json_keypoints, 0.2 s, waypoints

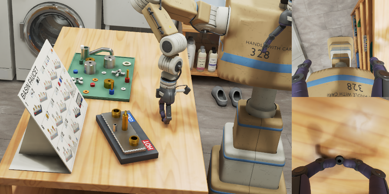R 303 -391 862, 0 0 -100, 94 34 0, 13, tips 0 -17 130, 0 13 130. L 284 -8 1186, 0 0 -100, 0 -100 0, 126, tips 0 75 146, 0 -74 147. Base. Camera 1847 -322 1810, -87 -8 -48, -13 99 8
{"right": {"points": [302.8, -391.3, 982.2, 287.4, -397.1, 862.2, 318.4, -385.8, 862.2], "thumb": [0.0, -16.8, 129.9], "index": [0.0, 12.8, 130.4]}, "left": {"points": [284.0, -8.1, 1306.0, 283.8, -80.9, 1185.8, 283.7, 65.2, 1186.2], "thumb": [0.0, 74.6, 146.0], "index": [0.0, -74.0, 146.5]}, "base": [0.0, 0.0, 0.000]}

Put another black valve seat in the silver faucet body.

{"right": {"points": [303.5, -391.0, 983.5, 294.2, -394.5, 863.5, 313.0, -387.7, 863.5], "thumb": [0.0, -9.8, 126.9], "index": [0.0, 2.8, 125.4]}, "left": {"points": [284.4, -8.1, 1305.9, 284.0, -81.0, 1185.8, 283.9, 65.1, 1186.0]}}
